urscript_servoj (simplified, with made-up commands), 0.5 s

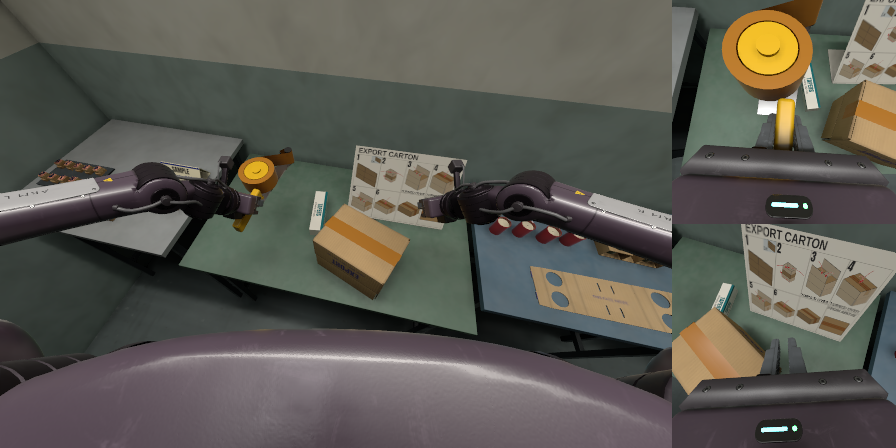R joints 81 73 -102 117 -36 -26 -74, 532 -248 322, 60 16 -79, 26 -97 0, 11. L joints 99 70 -121 118 -33 -24 -70, 531 250 322, 59 -16 -79, -26 -97 0, 22. Torso joints 909. Base. Camera 126 2 846, 54 1 -84, 2 -100 0
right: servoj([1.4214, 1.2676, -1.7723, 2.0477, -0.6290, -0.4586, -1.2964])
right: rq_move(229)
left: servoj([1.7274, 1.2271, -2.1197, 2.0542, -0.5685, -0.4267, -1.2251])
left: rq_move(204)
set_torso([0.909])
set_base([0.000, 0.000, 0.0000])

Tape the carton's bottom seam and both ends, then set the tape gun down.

right: servoj([1.4209, 1.2584, -1.7721, 2.0383, -0.6311, -0.4574, -1.2939])
left: servoj([1.7231, 1.2280, -2.1213, 2.0507, -0.5528, -0.4300, -1.2350])
left: rq_move(254)
set_base([0.011, 0.018, -0.0595])
